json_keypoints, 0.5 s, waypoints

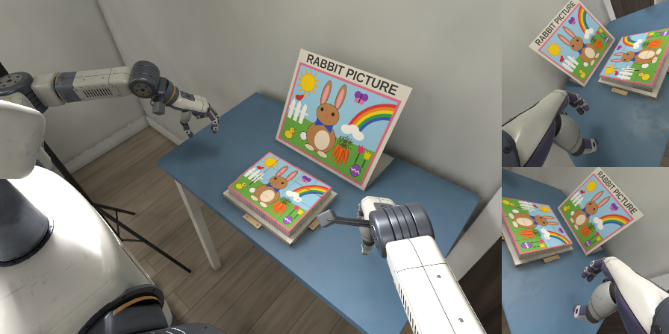R 501 -271 982, 0 1 -100, 87 50 1, 54, tips 15 13 124, 24 81 125, 7 82 125, -10 40 66, -22 39 59. L 503 269 983, 0 0 -100, -87 50 0, 54, tips 15 -12 124, 24 -82 126, 6 -81 125, -10 -40 66, -21 -39 60. Base. Camera 127 -376 1588, 44 52 -73, 69 -72 -10
{"right": {"points": [501.2, -271.5, 1102.3, 469.5, -289.1, 982.1, 533.3, -252.1, 982.5], "thumb": [14.8, 12.7, 124.4], "index": [23.6, 81.3, 125.3], "middle": [6.7, 81.6, 125.2], "ring": [-9.7, 40.2, 65.7], "little": [-21.7, 39.3, 59.3]}, "left": {"points": [502.5, 268.6, 1102.9, 470.6, 287.6, 982.9, 535.0, 250.4, 982.9], "thumb": [14.5, -12.1, 124.4], "index": [23.6, -81.5, 125.7], "middle": [6.5, -81.3, 125.4], "ring": [-9.6, -40.1, 66.1], "little": [-21.5, -38.7, 59.9]}, "base": [0.0, 0.0, 0.000]}

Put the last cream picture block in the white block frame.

{"done": true}
